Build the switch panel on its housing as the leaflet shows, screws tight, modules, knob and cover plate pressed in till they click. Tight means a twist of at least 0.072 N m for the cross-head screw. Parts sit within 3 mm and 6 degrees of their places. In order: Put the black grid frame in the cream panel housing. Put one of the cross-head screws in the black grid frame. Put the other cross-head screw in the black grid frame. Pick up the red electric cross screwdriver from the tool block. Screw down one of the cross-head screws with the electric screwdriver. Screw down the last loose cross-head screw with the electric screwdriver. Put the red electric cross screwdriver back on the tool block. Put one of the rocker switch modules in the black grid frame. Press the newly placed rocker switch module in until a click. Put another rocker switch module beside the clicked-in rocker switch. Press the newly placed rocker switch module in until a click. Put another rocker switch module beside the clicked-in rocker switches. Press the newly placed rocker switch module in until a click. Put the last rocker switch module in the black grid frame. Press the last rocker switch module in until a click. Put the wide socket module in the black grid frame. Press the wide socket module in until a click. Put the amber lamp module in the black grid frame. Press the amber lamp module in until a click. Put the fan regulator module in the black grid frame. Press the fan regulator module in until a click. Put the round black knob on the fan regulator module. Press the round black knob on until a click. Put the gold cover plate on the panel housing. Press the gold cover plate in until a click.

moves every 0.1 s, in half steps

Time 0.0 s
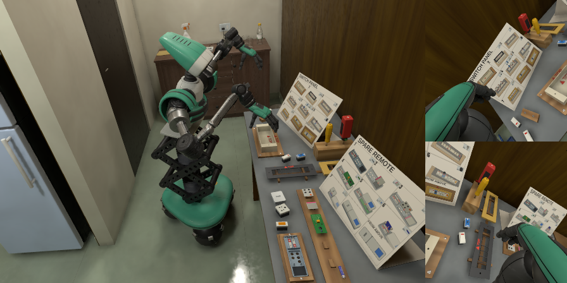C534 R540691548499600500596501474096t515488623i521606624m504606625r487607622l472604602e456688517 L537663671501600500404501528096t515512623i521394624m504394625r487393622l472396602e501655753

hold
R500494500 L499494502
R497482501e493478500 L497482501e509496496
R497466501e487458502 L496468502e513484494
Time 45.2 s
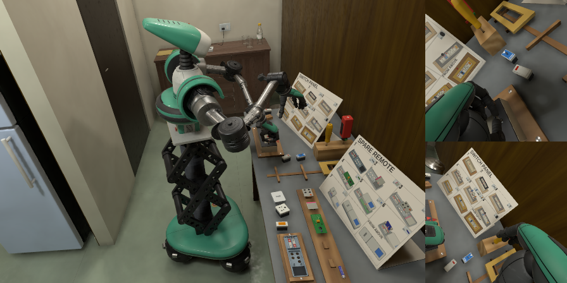C534 R569670545500600500577500564096t515488623i521606624m504606625r487607622l472604602e505639460 L552733575488599504401488499000t517465606i519446608m507455565r490458557l479459552e511659654

hold
L501506503
L501508503
hold
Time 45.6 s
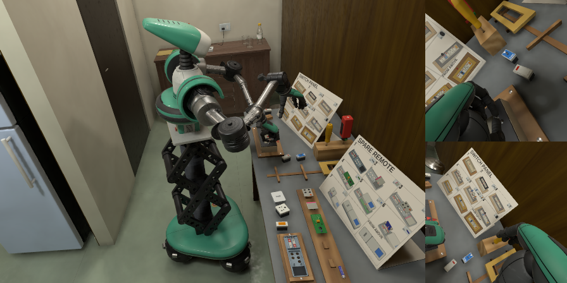C534 R569670545500600500577500564096t515488623i521606624m504606625r487607622l472604602e505639460 L552733576488599504401488499000t517465605i519445608m507455565r490458557l479459552e511659655

L498510503t501497500
hold
L496508502
hold
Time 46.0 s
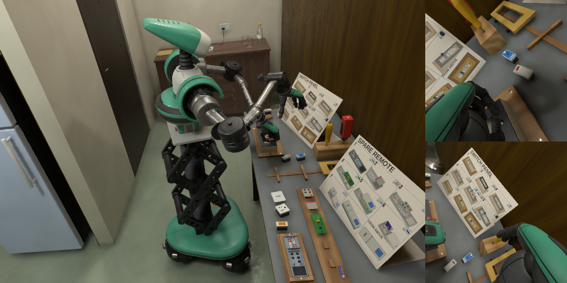C534 R569670545500600500577500564096t515488623i521606624m504606625r487607622l472604602e505639460 L552733576488599503401488499000t517464605i519445608m507455565r490458557l479459552e511659655

hold
L496506502
L496502502
L496498502
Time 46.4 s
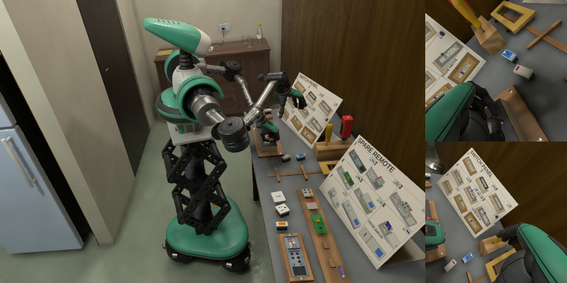C534 R569670545500600500577500564096t515488623i521606624m504606625r487607622l472604602e505639460 L552733576488599504401488499000t517464605i519445608m507455565r490458557l479459552e511659655

L499496502
L500494500
L500492500e504490498
hold
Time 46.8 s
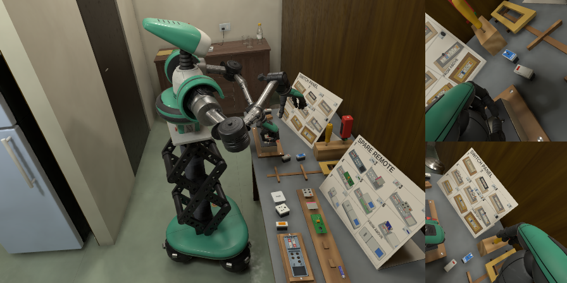C534 R569670545500600500577500564096t515488623i521606624m504606625r487607622l472604602e505639460 L552732576488599504401488499000t518465607i519446608m507455565r490458557l479459552e511658655

hold
hold
L498502499
L499504497
L499506497
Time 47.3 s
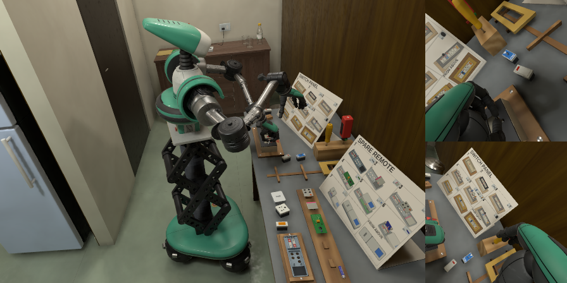C534 R569670545500600500577500564096t515488623i521606624m504606625r487607622l472604602e505639460 L552732575488599504401488499000t518465607i519446608m507455565r490458557l479459552e512658655

L502506501
L501504503
L502504504
L501504503
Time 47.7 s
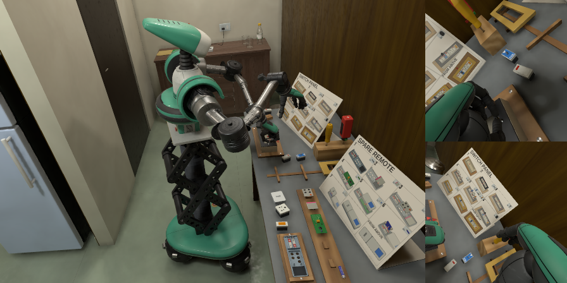C534 R569670545500600500577500564096t515488623i521606624m504606625r487607622l472604602e505639460 L552733576488599504401488499000t518465607i519446608m507455565r490458557l479459552e511659655

L501504503
L499504502
L500506500
hold
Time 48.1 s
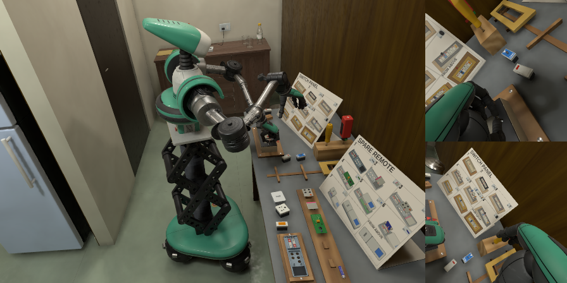C534 R569670545500600500577500564096t515488623i521606624m504606625r487607622l472604602e505639460 L552734576488599504401488499000t518465606i519446608m507455565r490458557l479459552e511659655

hold
hold
L499502502
L499498502
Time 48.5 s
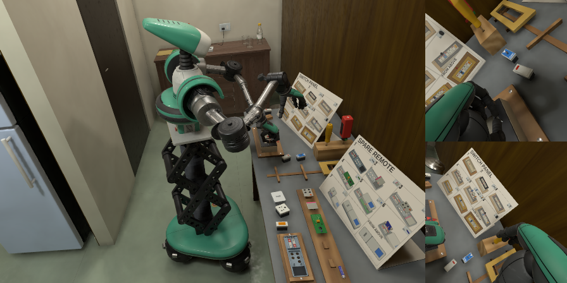C534 R569670545500600500577500564096t515488623i521606624m504606625r487607622l472604602e505639460 L552734576488599504401488499000t518465606i519446608m507455565r490458557l479459552e511659655

L499494502
L500492500
L500490500
L500490500
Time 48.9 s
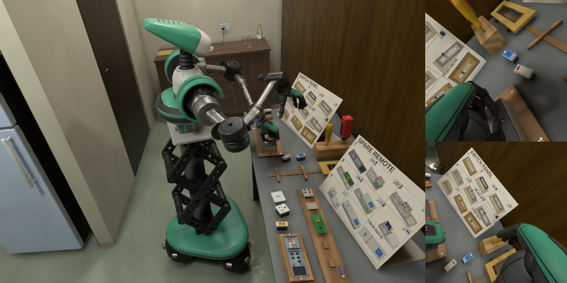C534 R569670545500600500577500564096t515488623i521606624m504606625r487607622l472604602e505639460 L552732576488599504401488499000t518465607i519446608m507455565r490458557l479459552e511658655

hold
hold
hold
L500500500511500493500
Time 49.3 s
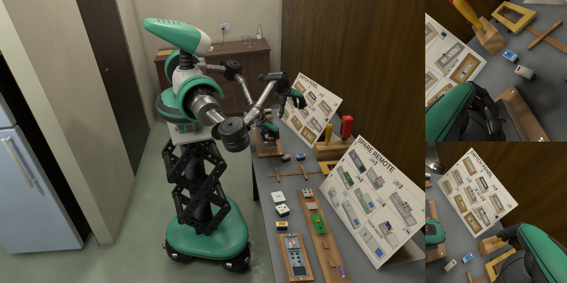C534 R569670545500600500577500564096t515488623i521606624m504606625r487607622l472604602e505639460 L552732576488599504401488499000t518465607i519446608m507455565r490458557l479459552e511658655

L499498502522500483500
L498496499525502478500
L497498501524502480500
L497500501517500487500
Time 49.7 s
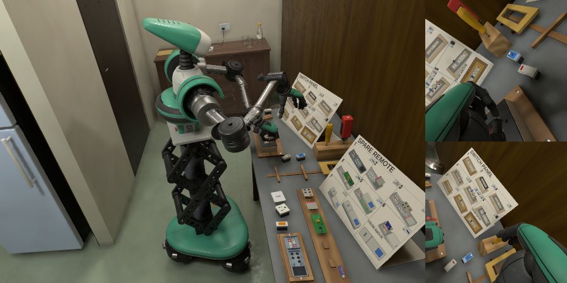C534 R569670545500600500577500564096t515488623i521606624m504606625r487607622l472604602e505639460 L552731577501598519400501499000t518465607i519446608m507455565r490458557l479459552e513657649

hold
L500498500501500498500
Lt501496498
R500500500500502500500
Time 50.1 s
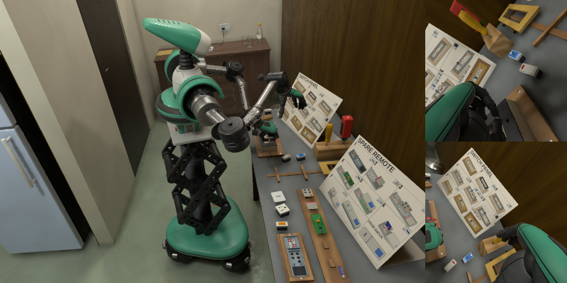C534 R569670545500600500577500564096t515488623i521606624m504606625r487607622l472604602e505639460 L552731577503597523400504499000t518465607i519446608m507455565r490458557l479459552e514657647

R504504498502514504500 L500500500
R508510495505530508500
R510514495507546511500
R511516493509556515500
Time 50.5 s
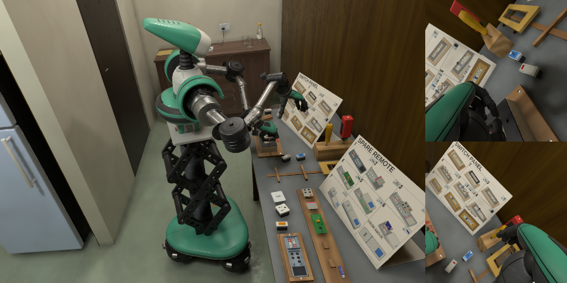C534 R570672544495600503587502549096t515488623i521606624m504606625r487607622l472604602e506640460 L552731577503597523400504499000t518465607i519446608m507455565r490458557l479459552e514657647

R511516493509562515500
R512516491509564515500
R511516493509564515500
R512518491509564515500
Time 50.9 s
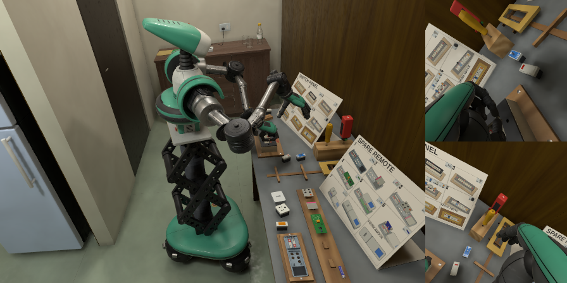C534 R572675543488598514599511507096t515488623i521606624m504606625r487607622l472604602e510643463 L552731577503597523400504499000t518465607i519446608m507455565r490458557l479459552e514657647

R511518493509564515500
R512518491509562515500
R511518490508562517500
R510518492508564517500
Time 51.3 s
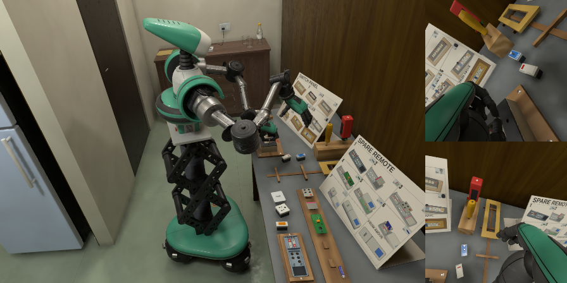C534 R574679542486595527590523464096t515488623i521606624m504606625r487607622l472604602e515647466 L552731577503597523400504499000t518465607i519446608m507455565r490458557l479459552e514657647

R510518492511564516500
R510518492511562516500
R510518492509562515500e520508517
R510518492508564517500
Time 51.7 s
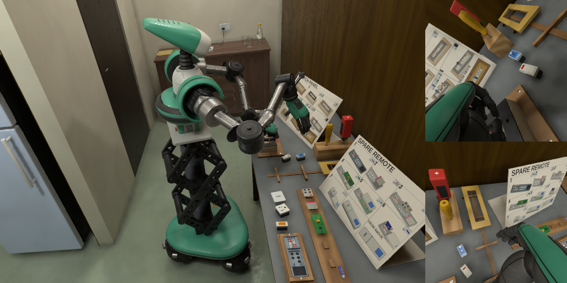C534 R577683540490592539563536431096t515488623i521606624m504606625r487607622l472604602e519650470 L552731577503597523400504499000t518465607i519446608m507455565r490458557l479459552e514657647

R510518492509564515500
R509518494509562515500
R507518493509562515500e516506517
R507518493510562518500e511498509
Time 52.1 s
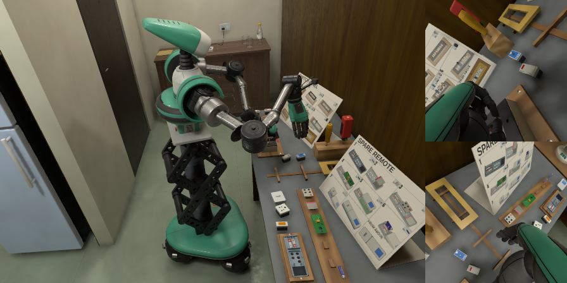C534 R579687539500588547522546414096t515488623i521606624m504606625r487607622l472604602e523652473 L552731577503597523400504499000t518465607i519446608m507455565r490458557l479459552e514657647

R510518492511564516500e509498508
R509518494509564515500e509494508
R508518495509562515500e509496508
R508516495509562515500 Lt500495497i500503499
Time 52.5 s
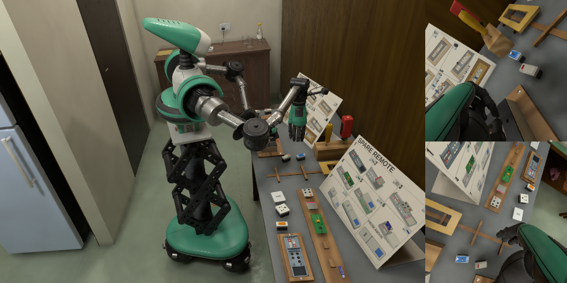C534 R581690538512586550478552417096t515488623i521606624m504606625r487607622l472604602e524651475 L552731577503597523400504499000t518465607i519446608m507455565r490458557l479459552e514657647

R509518494511564516500
R509516494511564516500
R509516494511562516500
R508518495509562515500
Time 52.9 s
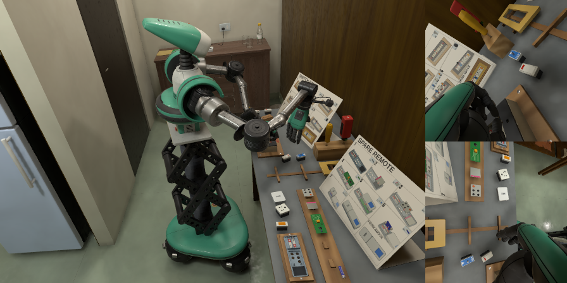C534 R583694537525584548438552441096t515488623i521606624m504606625r487607622l472604602e525653476 L552731577503597523400503499000t518465606i519446609m507455565r490458557l479459552e514657647

R508516495509562515500
R508516495509562515500
R509516496511564516500
R509518496511564516500
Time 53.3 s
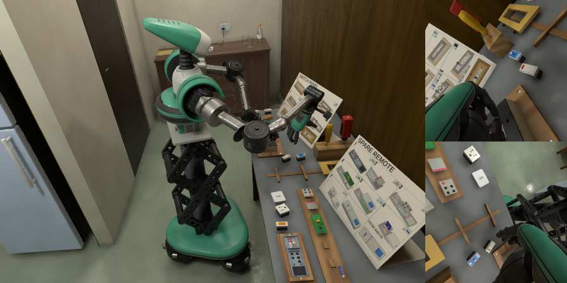C534 R586698536535585540414546478096t515488623i521606624m504606625r487607622l472604602e525655476 L552731577503597523400504499000t518465606i519446609m507455565r490458557l479459552e514657647

R509516496511562516500
R508516495509562515500
R509516496509562515500
R509516496511564516500
